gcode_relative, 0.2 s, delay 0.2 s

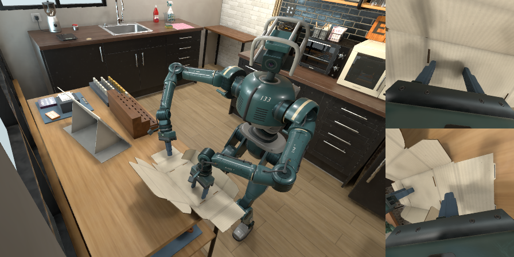R 473 -189 46, 14 50 -86, 3 -87 -50, 0. L 485 70 16, 10 0 -99, -1 -100 0, 66. Base. Camera 970 540 875, -53 -60 -60, -78 62 7

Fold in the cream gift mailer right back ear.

T1 G91 G1 X35.7 Y-12.6 Z-4.2 A6.2 B1.2 C0.6 S0.0
T2 G91 G1 X0.0 Y0.0 Z0.0 A0.0 B0.0 C0.0 S65.7
